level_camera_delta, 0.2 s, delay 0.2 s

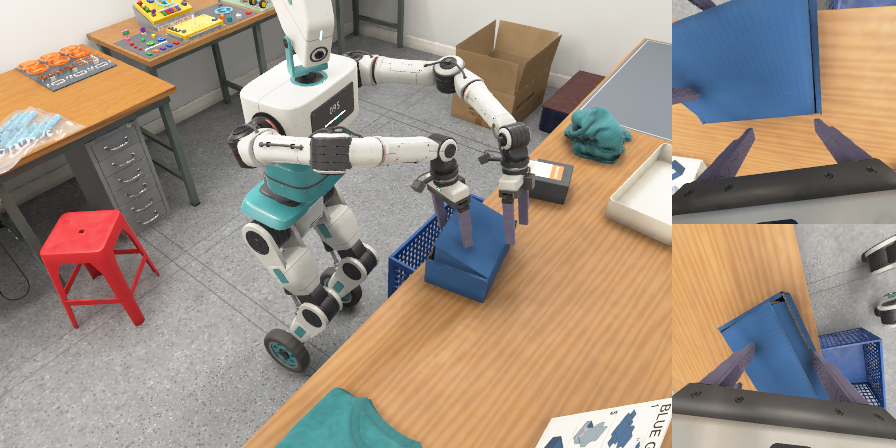R 263 940 985, 21 97 -13, -39 20 90, 105. L 431 947 994, 11 94 -31, 55 20 81, 110. Base. Camera 1058, -4 67 74, 100 6 0

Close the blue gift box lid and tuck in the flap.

R498511501509500515501 L536477586500500500500 B500500500
